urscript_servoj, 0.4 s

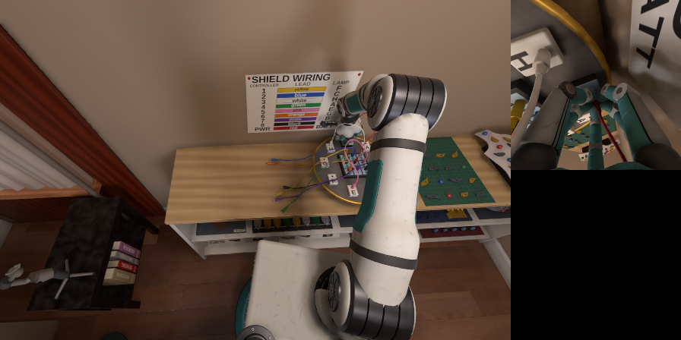R joints 3 52 84 -32 32 80, 737 -103 87, 26 -30 -92, 49 -78 39, 7, tips 0 -11 142, 10 -4 142, 7 9 143, -7 9 142, -10 -3 142. Torso joints 732. Base. Camera 10 198 864, 53 9 -85, 16 -99 0
servoj([0.0492, 0.9158, 1.4589, -0.5667, 0.5543, 1.4047])
rq_move(244)
set_thumb([0.000, -0.011, 0.142])
set_index([0.010, -0.004, 0.142])
set_middle([0.007, 0.009, 0.143])
set_ring([-0.007, 0.009, 0.142])
set_little([-0.010, -0.003, 0.142])
set_torso([0.732])
set_base([0.000, 0.000, 0.0000])

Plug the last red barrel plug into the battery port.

servoj([0.0467, 0.8918, 1.4760, -0.5594, 0.5630, 1.4003])
rq_move(255)
set_thumb([0.000, -0.012, 0.142])
set_index([0.010, -0.003, 0.142])
